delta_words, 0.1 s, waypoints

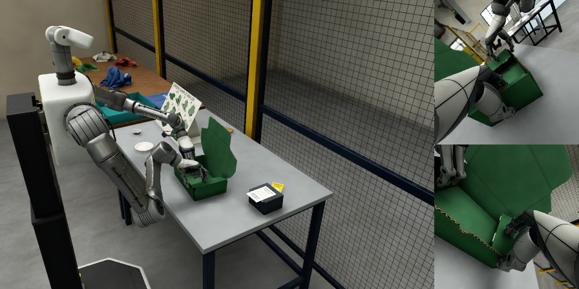R -86 983 1431, 26 95 -17, 90 -18 40, 63, tips 12 12 134, 25 91 135, 7 90 135, -11 43 71. L -140 1016 1649, 14 97 -17, -45 22 86, 33, tips 15 -27 134, 26 -78 135, 7 -74 136, -11 -44 66. Base. Camera 1063, 1 48 88, 100 -2 0

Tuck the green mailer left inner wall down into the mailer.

R right 2 down 7 near 1 tipleft 1 close 1t500501501i501499500m500500502r500500500 L left 3 down 12 away 1 tipnear 1 tipleft 2 close 12t502490500i500500500m500506500r500500505 B500500500
